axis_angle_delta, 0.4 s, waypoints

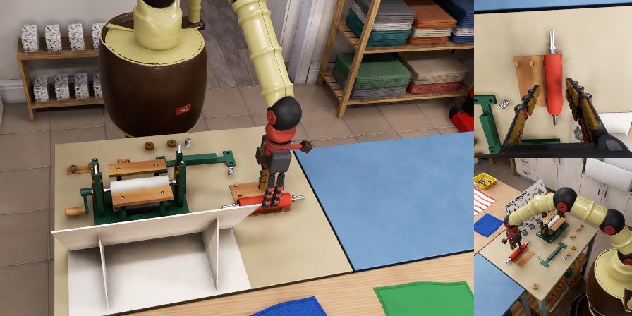R 714 -73 63, -1 0 -100, 92 -40 -1, 57. Base. Camera 1307 -782 1017, -53 51 -68, 62 78 11

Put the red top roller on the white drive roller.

position: 0.1 0.0 -2.8; rotation: 0.26 -0.97 0.00 0.4; gripper: 3.0
base: 0.0 0.0 0.0
